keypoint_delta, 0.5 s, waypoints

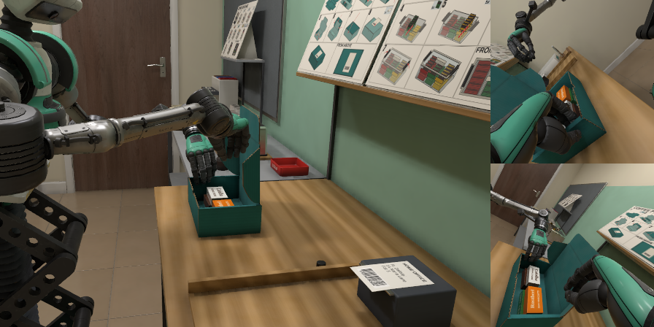R -39 244 911, 9 89 45, 19 -46 87, 0, tips 15 42 123, 21 52 125, 4 49 125, -12 51 122, -28 53 110. L -123 392 1163, 19 96 -20, -19 24 95, 4, tips 15 -35 124, 22 -54 125, 3 -55 125, -13 -55 122, -27 -51 109. Base. Camera 459, 1 28 96, 100 -3 0

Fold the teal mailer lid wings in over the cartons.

R467458540529503482546499483t500502500i500497499m500500500r500500500l500501500 L500504500501499496499501505t503472488i498516493m501509496r501507497l500500500 B500500500
